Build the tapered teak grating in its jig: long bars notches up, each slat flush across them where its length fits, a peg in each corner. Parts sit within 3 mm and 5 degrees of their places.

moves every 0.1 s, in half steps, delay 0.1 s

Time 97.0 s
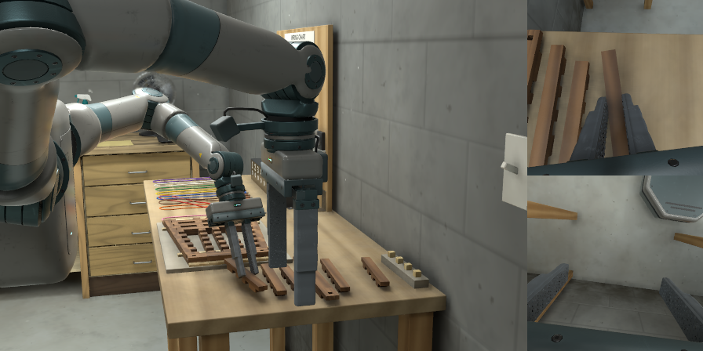C511 R510577450500600500479500598128e450495390 L491627609521587455409500458021e415540696

L474454634500460500500
L470478654500446500500
L470492660500440500500
L470498662500438500500
L468500662500438502500
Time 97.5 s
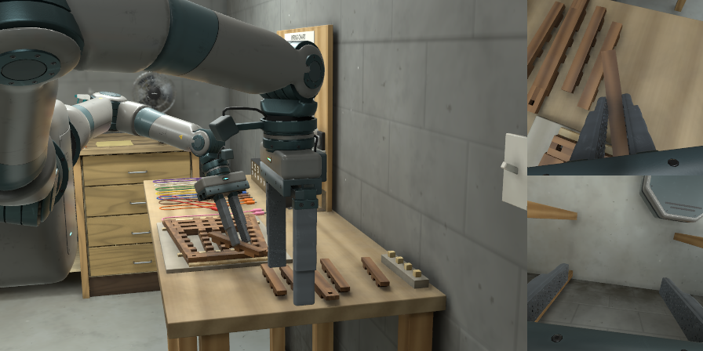C511 R509576450500600500479500598128e450495390 L485619639535586464428500430021e383546700

L469500664500438502500
L469500664502438501500e399534484
L469500664502436500500e415534482
L467498665502436500500e428532483
L466500663502440500500e440524484
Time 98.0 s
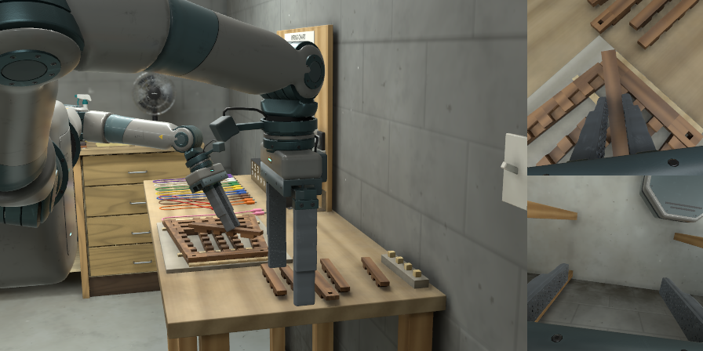C511 R509577450500600500479500598128e450495390 L478620674547586483467499405021e361554696

L465508659502444500500e457524486
L470518644502444500500
L474528620502444500500
L483530581502452500500
L490526544502464501500
